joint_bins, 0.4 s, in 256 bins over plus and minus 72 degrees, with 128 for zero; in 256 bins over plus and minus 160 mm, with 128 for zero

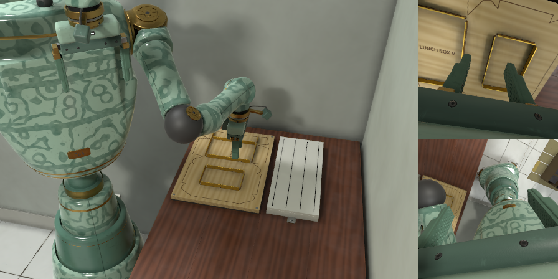R joints 135 2 -93 82 -88 116 -138, 344 55 513, 0 0 -100, 0 -100 0, 110. L joints 72 -5 118 130 -24 -99 -47, 158 466 86, 0 0 -100, 82 -58 0, 50. Torso joints 431. Base. Camera 1180 -36 961, -75 30 -59, 37 93 0

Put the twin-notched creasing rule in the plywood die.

128 128 128 128 128 128 128 255 132 136 117 120 117 125 134 116 128 128 128 128
